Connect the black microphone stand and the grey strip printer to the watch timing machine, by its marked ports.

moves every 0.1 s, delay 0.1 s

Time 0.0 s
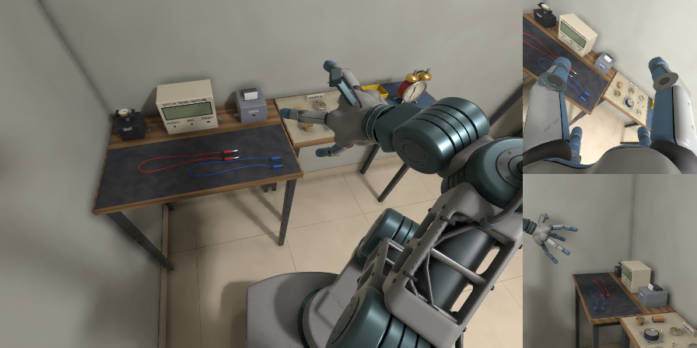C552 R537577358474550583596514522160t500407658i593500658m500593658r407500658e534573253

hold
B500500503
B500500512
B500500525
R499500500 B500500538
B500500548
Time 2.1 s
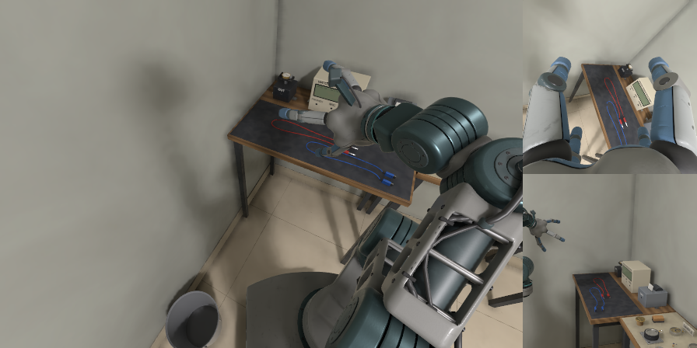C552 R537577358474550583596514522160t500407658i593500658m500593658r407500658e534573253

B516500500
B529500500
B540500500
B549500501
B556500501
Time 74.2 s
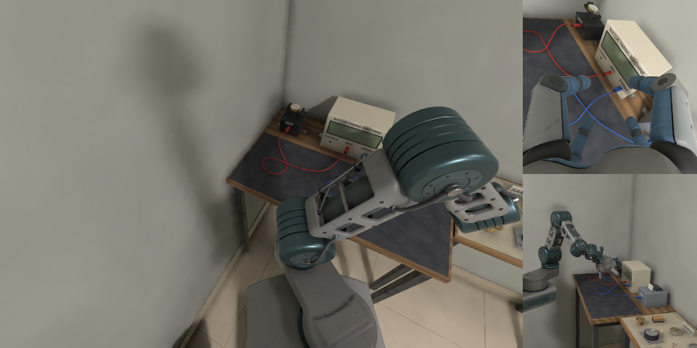C552 R595633371488561579597523498092t500445657i555500657m500556657r445500657e557552303

done
